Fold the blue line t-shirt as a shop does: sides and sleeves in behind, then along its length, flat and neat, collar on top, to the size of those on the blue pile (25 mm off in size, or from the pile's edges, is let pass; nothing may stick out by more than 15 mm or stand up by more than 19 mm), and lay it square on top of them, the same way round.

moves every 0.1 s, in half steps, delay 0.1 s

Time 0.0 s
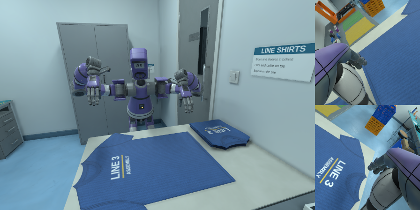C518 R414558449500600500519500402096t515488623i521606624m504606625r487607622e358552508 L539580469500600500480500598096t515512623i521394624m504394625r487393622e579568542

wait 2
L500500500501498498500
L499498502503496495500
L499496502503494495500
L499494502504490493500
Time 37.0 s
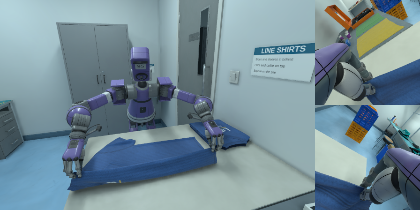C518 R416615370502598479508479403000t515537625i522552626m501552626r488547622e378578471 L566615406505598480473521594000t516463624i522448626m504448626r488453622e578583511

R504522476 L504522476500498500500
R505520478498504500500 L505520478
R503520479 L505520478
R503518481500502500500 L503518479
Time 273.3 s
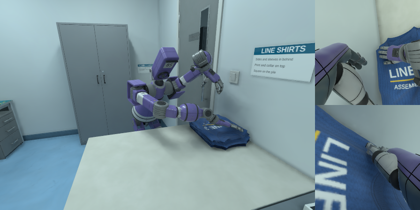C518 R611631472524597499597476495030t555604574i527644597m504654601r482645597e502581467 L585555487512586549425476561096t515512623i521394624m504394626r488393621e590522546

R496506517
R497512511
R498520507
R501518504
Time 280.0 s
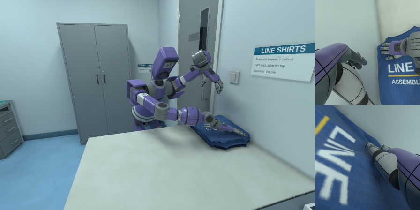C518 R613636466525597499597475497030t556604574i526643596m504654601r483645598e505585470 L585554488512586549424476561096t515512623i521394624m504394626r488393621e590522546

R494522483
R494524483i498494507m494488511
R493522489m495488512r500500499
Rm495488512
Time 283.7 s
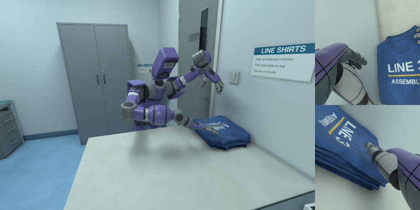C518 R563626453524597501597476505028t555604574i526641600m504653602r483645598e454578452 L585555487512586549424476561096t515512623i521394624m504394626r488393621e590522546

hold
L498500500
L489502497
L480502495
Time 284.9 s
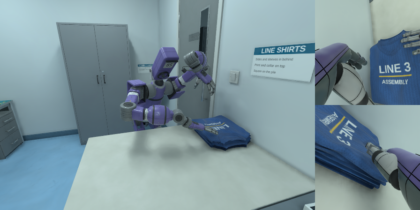C518 R563626453524597501597476505028t555604574i526641600m504653602r483645598e455578452 L571556484512586549425476561096t515512623i521394624m504394626r488393621e584520540

L485500496
hold
hold
hold
R498498507501498498500
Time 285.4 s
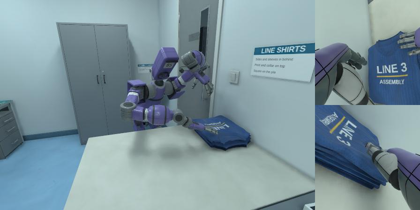C518 R563626454524597501597476505028t555604574i526641600m504653602r483645598e455578452 L568556483512586549424476561096t515512623i521394624m504394626r488393621e581519539

R497494515501496496500
R496492524501494496500
R494492532501492494500
R492494541501492494500
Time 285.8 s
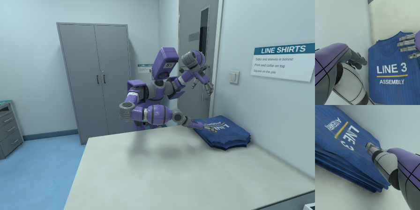C518 R562624458527596503596472509028t555604574i526641600m504653602r483645598e452578453 L568556483512586549425476561096t515512623i521394624m504394626r488393621e581519539

R491494547501492494500
R489496556501492494500
R487500565501492494500
R487502571502490491500
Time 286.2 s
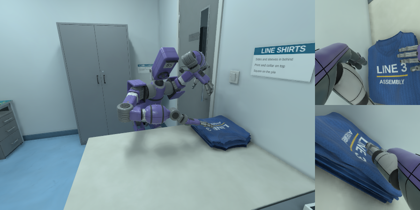C518 R560623470532595504594468514028t555604574i526641600m504653602r483645598e449580453 L568556483512586549425476561096t515512623i521394624m504394626r488393621e581519539

R488504577502488491500e489516505
R488510585504488491500e493524506
R487514590504488491500
R485516590502490491500
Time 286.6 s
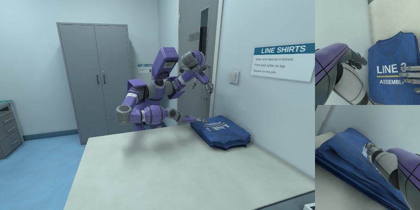C518 R558625488538592509590461521028t555604574i526641600m504653602r483645598e447586455 L568556483512586549425476561096t515512623i521394624m504394626r488393621e581519539

R488514587502490491500 L500500500
R489514581502492493500
R491514564501494496500
R493520541501496498500
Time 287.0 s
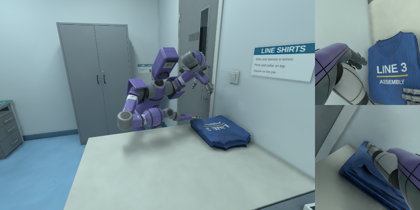C518 R556628503541590512587457525028t555604574i526641600m504653602r483645598e448594457 L568556483512586549424476561096t515512623i521394624m504394626r488393621e581519539

R497524515
R500528500
R500530498
R500528500
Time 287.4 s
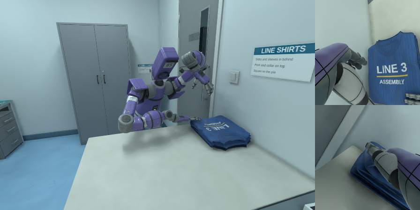C518 R555633506542590513586456526028t555604574i526641600m504653602r483645598e448600459 L568556483512586549425476561096t515512623i521394624m504394626r488393621e581519539

R500528500
R500526500
R500528500
R496524499499500502500i501503496
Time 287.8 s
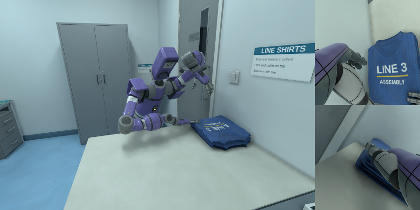C518 R555639506542590513586456526030t555604574i526643598m504654601r482645597e447604461 L568556483512586549425476561096t515512623i521394624m504394626r488393621e581519539

R493518498498500507500
R491518496497500511500i502502497m500498503
R489520497497500511500i502501497r500497503
R487522497497500513500i502500498m500495506e506486492
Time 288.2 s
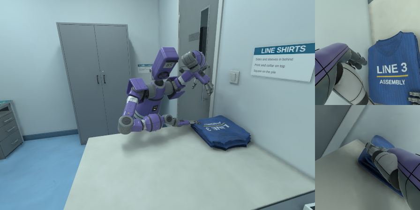C518 R554640506540591512587458527034t555604574i526647592m504658597r482649593e447603461 L568556483512586549424476561096t515512623i521394624m504394626r488393621e581519539

R487524497497500513500i502498500m501494508r500494506
R491524496497500513500m501492510r500493508
Ri503496503m501490512r500491510
Ri502494507m501490513r500490512
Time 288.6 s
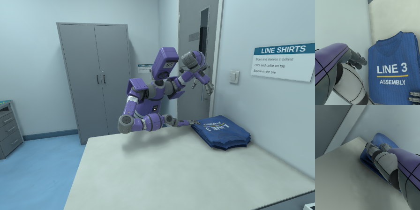C518 R553641506538592511588460527036t555604574i526649588m504660593r482650590e447602460 L568556483512586549424476561096t515512623i521394624m504394626r488393621e581519539

Ri502492509m501488515r500489513
Ri502491510m501486516r500488514
Ri502491511r500487515
R491522498i502493510m502485516r500486515
Ri501493510m502483517r500486515
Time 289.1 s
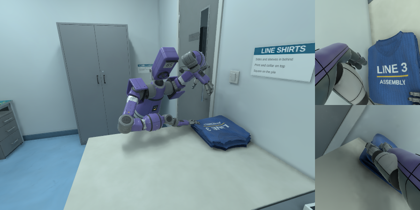C518 R554641506539591511587459528033t555604574i527646591m504658596r482648593e447602460 L568556483512586549425476561096t515512623i521394624m504394626r488393621e581519539

Ri501492510m502482517r500486515
Ri501492510m502482518r500485515
Ri501491510m502482517r500485515
Ri501491510m502482518
